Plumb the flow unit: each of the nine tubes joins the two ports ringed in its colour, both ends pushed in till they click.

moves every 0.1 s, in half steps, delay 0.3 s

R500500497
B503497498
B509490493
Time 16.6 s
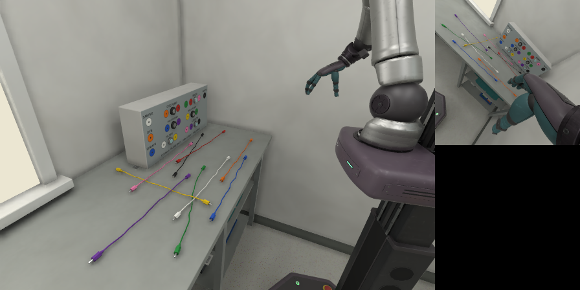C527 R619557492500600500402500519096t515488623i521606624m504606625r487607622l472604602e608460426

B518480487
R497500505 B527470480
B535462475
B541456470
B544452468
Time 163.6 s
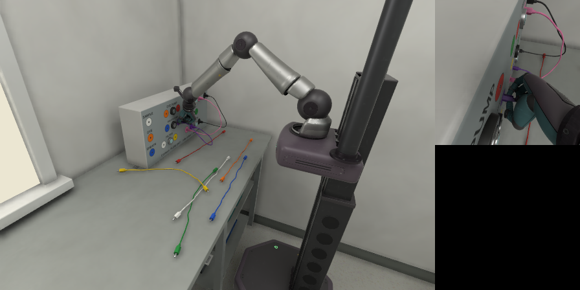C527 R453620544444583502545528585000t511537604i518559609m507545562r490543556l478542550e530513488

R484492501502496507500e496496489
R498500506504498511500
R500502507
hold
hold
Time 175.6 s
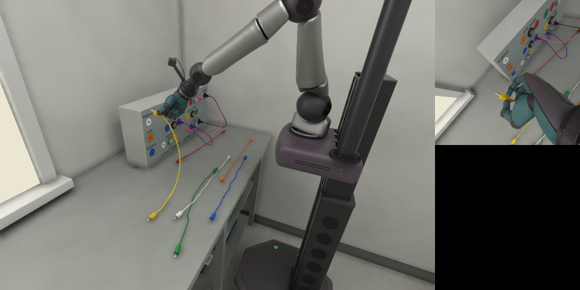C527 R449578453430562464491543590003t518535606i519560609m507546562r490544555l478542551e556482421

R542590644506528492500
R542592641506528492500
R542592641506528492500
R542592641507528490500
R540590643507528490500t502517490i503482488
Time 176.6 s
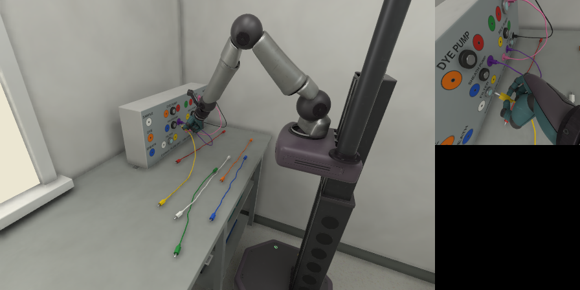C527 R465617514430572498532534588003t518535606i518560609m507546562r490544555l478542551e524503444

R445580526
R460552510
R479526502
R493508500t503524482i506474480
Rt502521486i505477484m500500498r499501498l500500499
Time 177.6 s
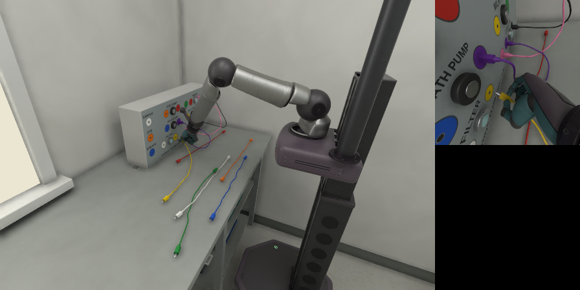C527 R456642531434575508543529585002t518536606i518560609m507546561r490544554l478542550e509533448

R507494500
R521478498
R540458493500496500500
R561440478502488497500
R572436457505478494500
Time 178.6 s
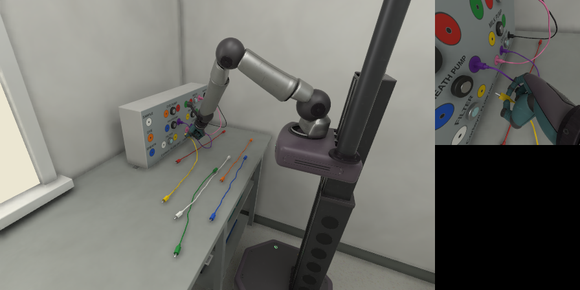C527 R468632525436577503534526590003t518536606i520560609m507546562r490544555l478542550e516516450

R533526380525428484500e496512435
R531546396524438488500e482540434
R524566418519452492500e470566443
R517582448514470495500
R509586472507482498500
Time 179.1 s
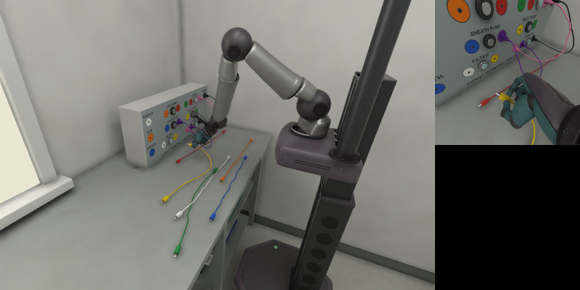C527 R476634498452586486486508599002t518535607i518559609m507545563r490544555l478542550e519511440

R506580489
R504568495
R504542501
R504520501
hold
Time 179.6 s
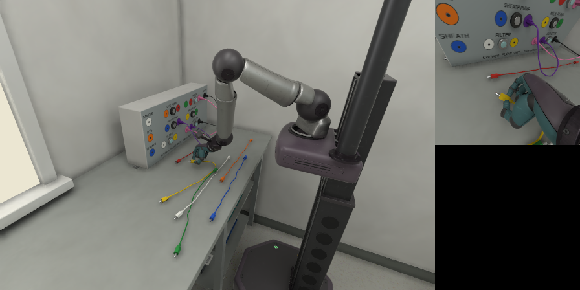C527 R479650487459590484463500593002t518535607i518559609m507545563r490544555l478542550e512526432

hold
hold
hold
Rt501514492
Rt500507496i501492496
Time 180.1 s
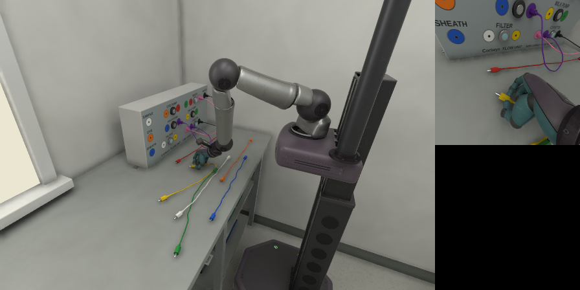C527 R480656487459590484463500593002t518535607i518559609m507545563r490544555l478542550e510532432

Rt500499500i500500501
Rt500498500i500502500
Rt500495502i499505500
Rt500492500i499509499m500499503r500498502l500498502
Ri499507499m500499507r500499504l500499503
R502498501t500497499i500503499m500498507r500498507l501498506
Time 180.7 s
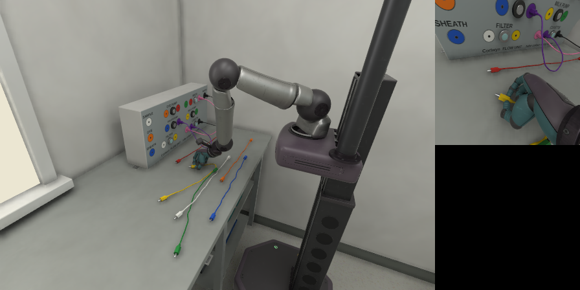C527 R480656487459590484463500593004t518534607i518560610m507545563r490544555l478542550e510532432

Ri500499499m499500506r500500505l501499503
R506488502m499500505r500499502l501498504
R514474505r500500502l501499503
R521458508e512462504
R526448512r500500502l500500502e517452508
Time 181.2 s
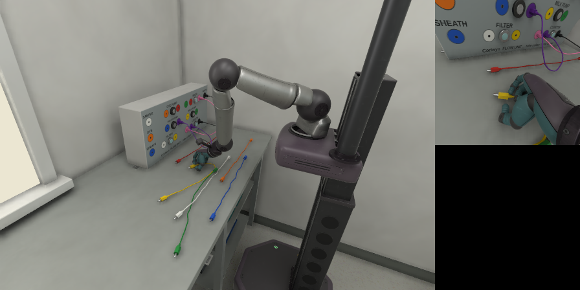C527 R480656487459590484463500593014t518527607i517568608m507543570r490542562l479540555e510532432

R524446511r500500502e520450507
R524450511l500500501e520452510
R520462507r500499501
Rr500499501
hold
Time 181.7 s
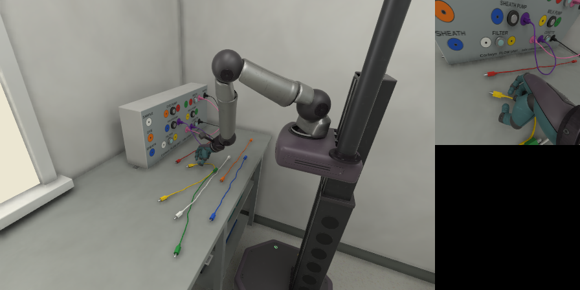C527 R483648488459590484463500593013t518527607i517567608m506543574r490541564l479539559e512524433

hold
hold
hold
hold
hold
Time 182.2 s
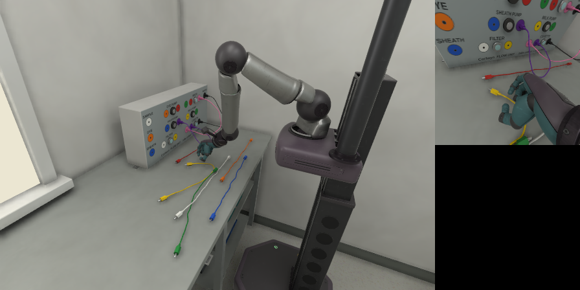C527 R485644489459590484463500593013t518527607i517567608m506543574r490540566l479539559e515520434

hold
hold
hold
hold
hold
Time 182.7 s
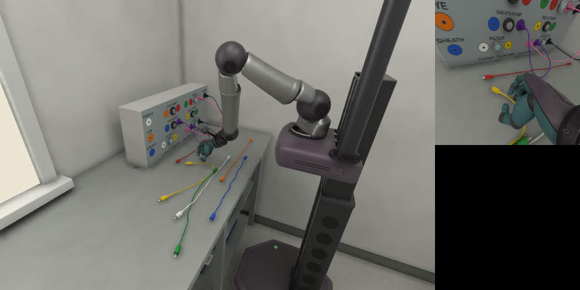C527 R485644489459590484463500593013t518527607i517567608m506543574r490540566l479539559e514520434

hold
hold
R500498503500502500500
R486502515500512500500
R472508527500522500500
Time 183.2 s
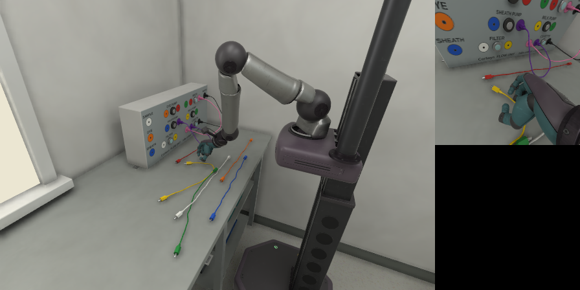C527 R485644489459590484463500593013t518527607i517567608m506543574r490540566l479539559e514520434

R462512537500530500500
R464512535500530500500
R474506525500522500500
hold
hold
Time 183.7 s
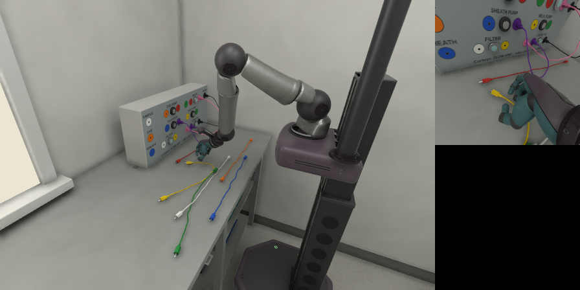C527 R482645492458590488473500596013t518527607i517567608m506543574r490540566l479539559e514521433

hold
hold
R494516501499502502500
R484532501500504503500
R477548500502506501500
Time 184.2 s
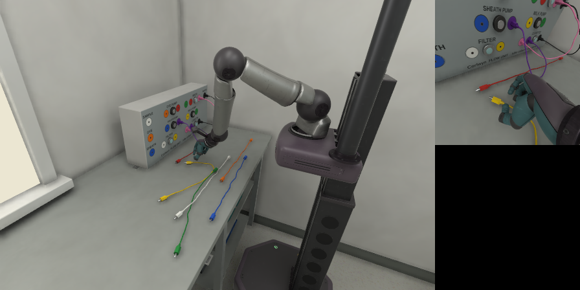C527 R478646496457590492482500598013t518527607i517567608m506543574r490540566l479539559e513524431

R474550498502506501500
R477548498500504500500
R481540498e489548484
R490526500e493534490
Re497518490
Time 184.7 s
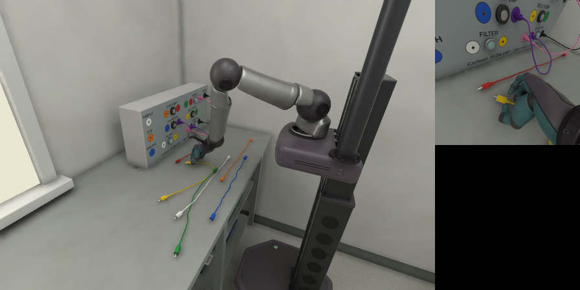C527 R474653495456590494485500599013t518527607i517567608m506543574r490540566l479539559e511531429

R500504500
Rt499500500m500501501
hold
hold
Rt499500501
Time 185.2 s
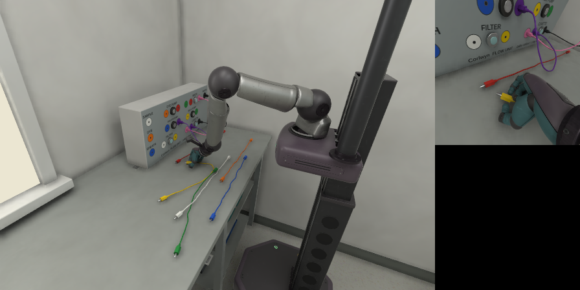C527 R472657495456590494486500599013t518527606i517567607m506543574r490540566l479539559e509537427

Rm501500501
Rt500504501i501495501
hold
Rt500504500m499500500
Ri500495500
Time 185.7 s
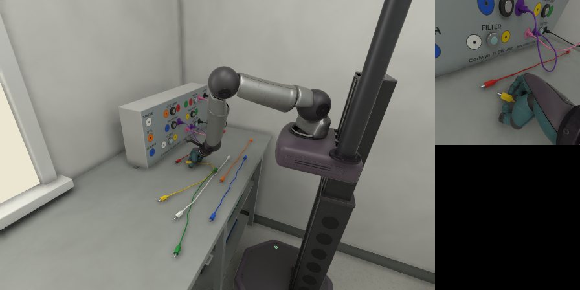C527 R472657495456590494486500599013t517528606i517567607m506544574r490540566l479539559e510537427

Rt499502500i500495500
Rt500499500i500499500
Rt501509495i502491494m500500498r500500499l500500499
Rt502520489i504481487m500500497r500500497l500500497
Rt503527483i505476481m500500497l501500497
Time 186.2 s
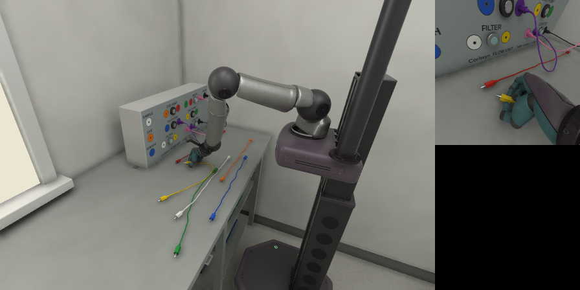C527 R471657496456589494486500599006t518531606i518560608m506543574r490540566l479539559e509537427

Ri505478485m500500497r500500497
Rt503527483i505476484m501500497r500500497l501501497
Rm501500497
Rm500500497r500500497
Ri506475482m500500497r500500497l500500498
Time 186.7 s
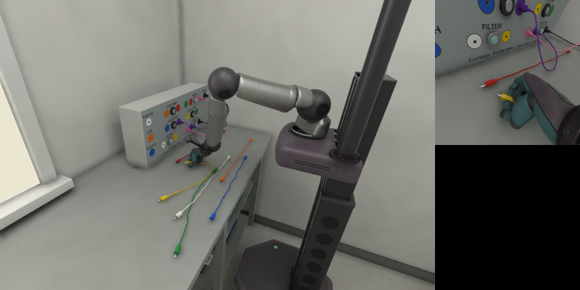C527 R471658495456590494486500599002t518535604i519558606m506544570r490540562l479539556e509538427

hold
Rm500500497r500501498l500501498
hold
hold
Rm500501499r499501499l500501499
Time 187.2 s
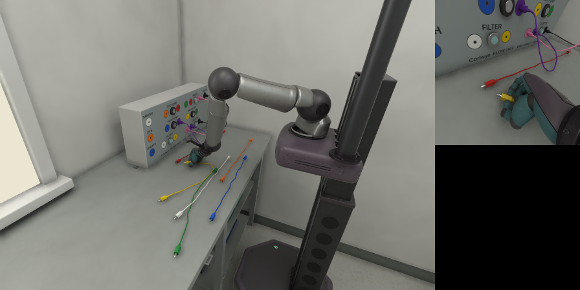C527 R471658495456590494486500599001t518536605i518559607m507544566r491540558l479540553e509538427

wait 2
Rm500501499r500501499e498488523
Re497474548
Re496470572
Re499466582
Re501468588
Re505470594
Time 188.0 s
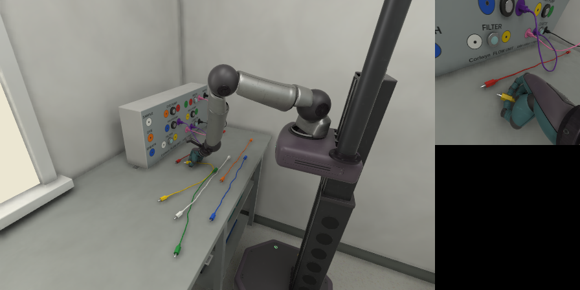C527 R471658495456590494486500599002t518536605i518559607m506545563r490542556l478542551e509536429

Re508474599
R501494496499500502500e511476588
R494476478498500509500e515468554
R482448457497500518500
R468418429494500525500t503522485i505477484r500501499
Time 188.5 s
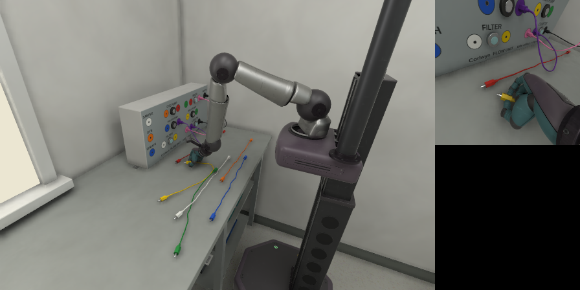C527 R471658495456590494486500599002t518536605i518559607m506545562r490543556l478542551e510529447

R456396412491504528500t503518489i505480488m500500498r500501498l500501499
R442386404488508526500t502514491i503484491m500501498l500501498
R432382401486510522500t502510494i503487494r499501499
R424382401484512518500m500500501l500500501
R424380401484514515500
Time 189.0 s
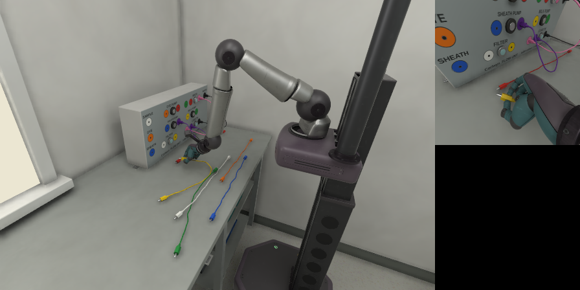C527 R465644483444582491487501599002t518535605i518558607m506545561r490543555l478542550e514519450

R429378404483516512500
R440370407485516514500t504512494r500500501
R456362415488516513500
R476352422489514514500
R499346432490514513500t505512493i494489493
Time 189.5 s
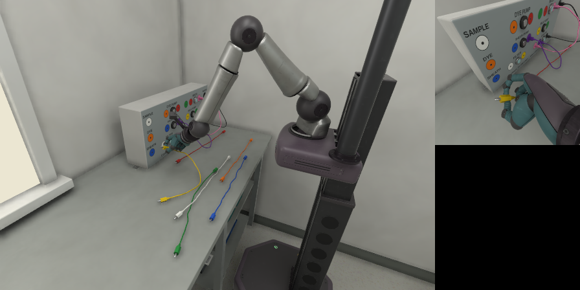C527 R449619463433574489496511599001t516535605i527556607m506546562r489544555l478543550e525502437

R519342442492514511500t506514491i494487492
R539342452494514511500t506517489i497484489m500499501
R550342460497512510500t504520487i504482489
R561342466497512510500t502522485i504480487
R564342468497510510500t502524483i505478485
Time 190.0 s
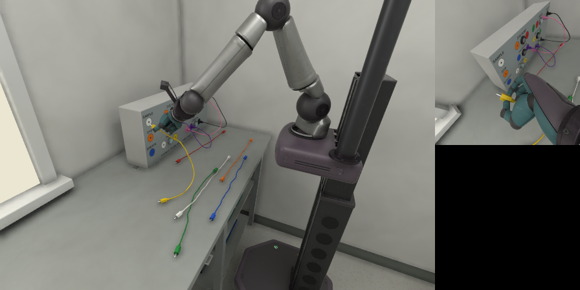C527 R445587447426566492505518598003t520534606i518558607m506546562r489544556l478542551e542487435

R564342471498512509500t503527480i506476482
R566344475498512509500
R571346486500514507500t503528480i507474481
R571380516501514506500
R566446562503516500500
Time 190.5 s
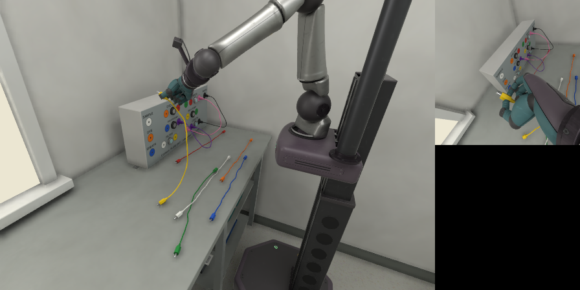C527 R457553440421561497512520597001t521535605i518558607m506545563r489544556l478542551e566475439

R552520604502514494500
R534576625501512488500t502526481
R520604627501510488500t501522485i505477485m500501499r500500499l500500499
R514616625501508488500t500518489i504480489m500501498r500501498l500500498
R512616627501508488500t500515491i503483491l500500499
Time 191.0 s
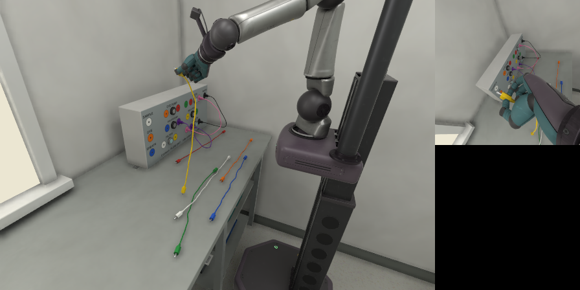C527 R470539449420560505522520596001t521536605i518559607m506545563r489544556l478542551e584471444

R513610632501508486500t501519489i504480488r500500499e437510498
R514602638501508486500t502522486i505478485m500500501r500499501l501500501
R515592644502508487500t502524483i505476482
R514584648502506487500t503527480i506474480
R515576654502508487500t503528479i507473479
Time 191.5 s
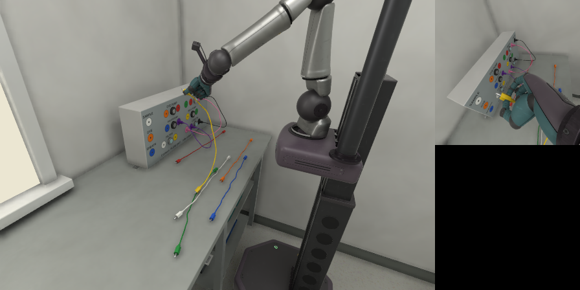C527 R473563476427567510529517594002t520535606i519558608m506546561r490544554l477542550e576472445

R514572655504508485500
R516572655504508485500t503527480
R515572654504508485500
R516572655504508485500
R514572655505508486500
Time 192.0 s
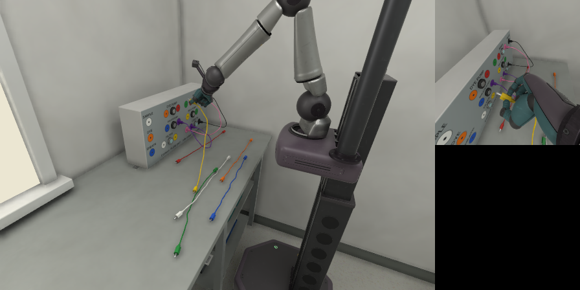C527 R475581507435574515535512593002t520536605i518558608m506546562r490543556l478542550e560477448

R515572656506508485500
R510574650505508486500e422576574
R502580641505508486500
R487590620503506490500
R469600594503506492500
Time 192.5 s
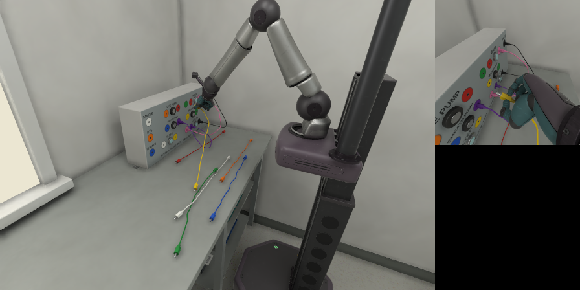C527 R478597540445581521541505591002t520536605i518558608m506546562r490543556l478542550e542488461

R460598567
R457584540
R466560522
R478534509
Rt502524483i506475481
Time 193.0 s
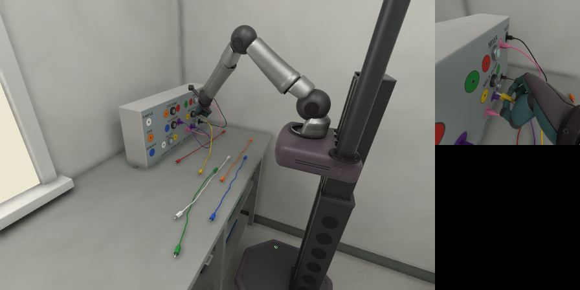C527 R474617563451584524545500589002t520536605i518558608m506546562r490543556l478542550e528507477

R498502499t501520487i505478485m500500499r500501499l500500499
Rt500517490i504482489m500500498r500501498
Rt500513493i503485492m500500499
Rr499500500
hold
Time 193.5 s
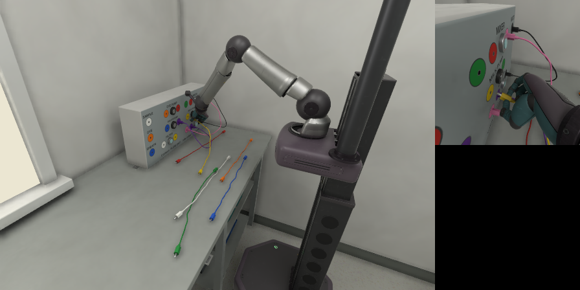C527 R470623565451583525545500589002t519535606i518558608m506546562r490544555l478542550e524516481

Rm500500501r500500501l501500501
hold
hold
hold
R496494502500500497500
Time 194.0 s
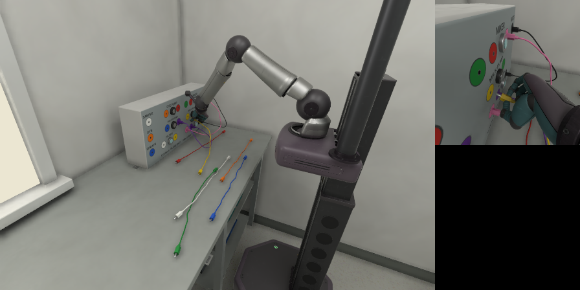C527 R470623565451583525545500589003t518534606i518558608m506546561r490544555l478542550e524516481

R492492504499500494500
R487492508
R487496508
R488498506
R489498504
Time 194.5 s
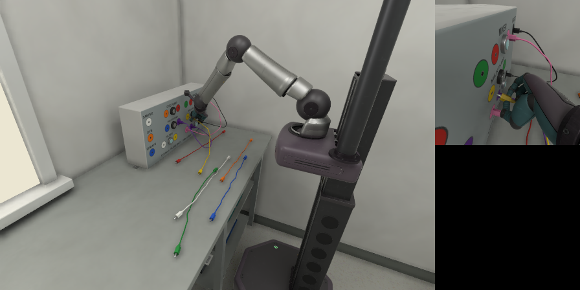C527 R469622565452584525545500589003t518534606i518558608m506546562r490544555l478542550e524516482

R492498504
R493498502
R494496501
R493492500t502518490i503483490m500499501
R490488500t503520487i504481487
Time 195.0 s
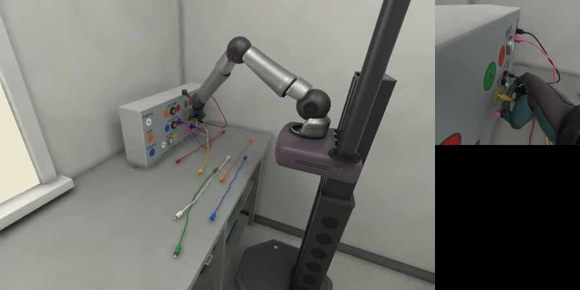C527 R467622566453585524545499589003t518534606i518558608m506546562r490544555l478542550e525517484

R488484499t504523485i505478485
R486482499t505525483i505476482
R481480498t505527481i506474480
R476480499499498502500t506528479i507473478
R474482498
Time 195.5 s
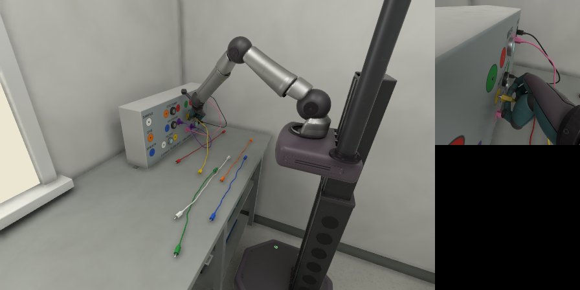C527 R466621567453585525546499589002t516535606i518558608m506545563r490544555l478542550e525517485

R470486500t507528479i507472477
R466488502
R459492502
R456494499
R456494495
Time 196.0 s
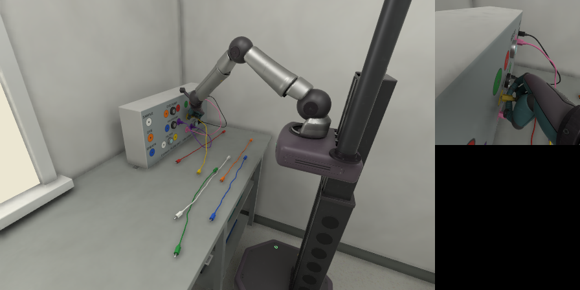C527 R465620567454586524546500589000t513537605i518559608m506545563r490544555l478542550e526517486

R459492492t511525483
R467488490
R469488492
R483494500502494504500e494500491
R497498508504494505500
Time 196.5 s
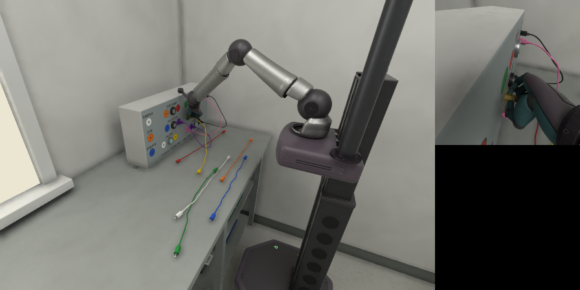C527 R462621567454585525547500588000t510540603i518561608m506545563r490544555l478542550e525519487

R500498507
hold
hold
hold
R497498500i507471479r500499500
